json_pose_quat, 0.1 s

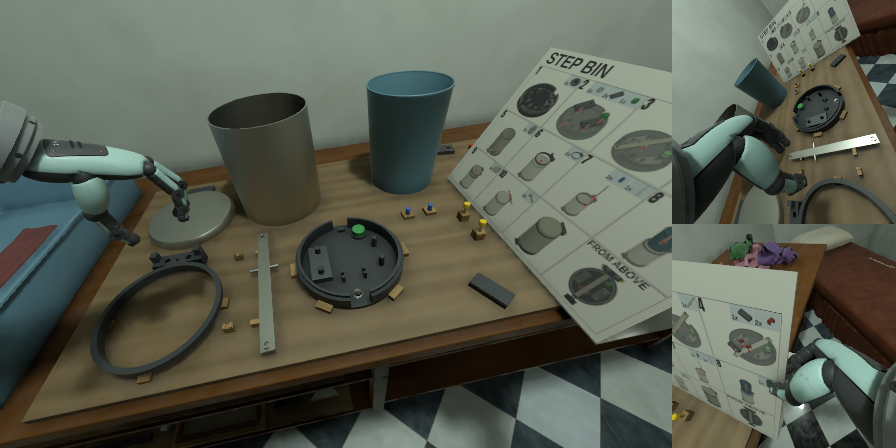R 525 -326 970, 43 61 -67, 36 -79 -49, 0, tips 13 32 104, 17 43 105, 3 44 105. L 419 300 1014, 0 0 -100, -86 51 0, 41, tips 13 -12 104, 18 -67 106, 4 -66 105. Base. Camera 258 24 1202, 70 24 -68, 25 -96 -9
{"right": {"position": [0.525, -0.326, 0.970], "rotation": [0.304, -0.906, -0.106, -0.274], "gripper": 0.000, "thumb": [0.013, 0.032, 0.104], "index": [0.017, 0.043, 0.105], "middle": [0.003, 0.044, 0.105]}, "left": {"position": [0.419, 0.300, 1.014], "rotation": [0.001, -0.497, 0.868, -0.001], "gripper": 0.041, "thumb": [0.013, -0.012, 0.104], "index": [0.018, -0.067, 0.106], "middle": [0.004, -0.066, 0.105]}, "base": [0.000, 0.000, 0.000]}

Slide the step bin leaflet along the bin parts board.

{"right": {"position": [0.507, -0.333, 0.971], "rotation": [0.304, -0.907, -0.106, -0.272], "thumb": [0.014, 0.042, 0.100], "index": [0.017, 0.037, 0.102], "middle": [0.003, 0.042, 0.104]}}
